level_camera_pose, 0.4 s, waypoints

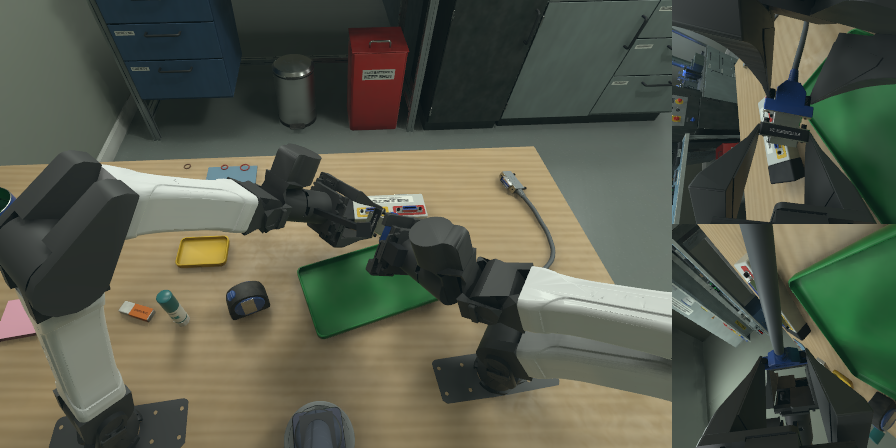R 117 548 409, -44 40 81, -29 79 -54, 53. L 65 542 432, 72 58 38, -33 77 -55, 59. Camera 639, 0 79 62, 100 0 0
R529637352456540581471579446053 L516635358572558538467577445059

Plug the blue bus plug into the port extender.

R529637353456542580474579444043 L516636358572558538467577445050
